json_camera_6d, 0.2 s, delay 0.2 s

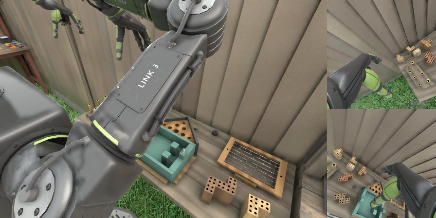R -113 -203 568, -1 80 60, 61 -47 64, 96, tips 15 -12 123, 21 106 124, 4 106 125, -13 107 122, -28 104 102. L -431 -346 723, -1 80 60, -61 47 -64, 96, tips 15 12 123, 23 -106 124, 6 -106 125, -10 -40 69, -22 -39 60. Base. Camera 593, 1 -80 -60
{"right": {"position": [-0.113, -0.203, 0.568], "rotation": [-0.791, -0.373, 0.485, 0.612, -0.471, 0.635], "gripper": 0.096, "thumb": [0.015, -0.012, 0.123], "index": [0.021, 0.106, 0.124], "middle": [0.004, 0.106, 0.125], "ring": [-0.013, 0.107, 0.122], "little": [-0.028, 0.104, 0.102]}, "left": {"position": [-0.431, -0.346, 0.723], "rotation": [0.791, 0.373, -0.485, -0.612, 0.471, -0.636], "gripper": 0.096, "thumb": [0.015, 0.012, 0.123], "index": [0.023, -0.106, 0.124], "middle": [0.006, -0.106, 0.125], "ring": [-0.010, -0.040, 0.069], "little": [-0.022, -0.039, 0.060]}, "base": [0.000, 0.000, 0.000]}

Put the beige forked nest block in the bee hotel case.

{"right": {"position": [-0.113, -0.203, 0.568], "rotation": [-0.791, -0.373, 0.485, 0.612, -0.471, 0.636], "gripper": 0.096, "thumb": [0.015, -0.012, 0.123], "index": [0.021, 0.106, 0.124], "middle": [0.004, 0.106, 0.125], "ring": [-0.013, 0.107, 0.122], "little": [-0.028, 0.104, 0.102]}, "left": {"position": [-0.454, -0.332, 0.755], "rotation": [0.759, 0.339, -0.556, -0.650, 0.440, -0.619], "gripper": 0.096, "thumb": [0.015, 0.012, 0.123], "index": [0.023, -0.106, 0.124], "middle": [0.006, -0.106, 0.125], "ring": [-0.010, -0.040, 0.066], "little": [-0.021, -0.039, 0.060]}, "base": [0.000, 0.000, 0.000]}
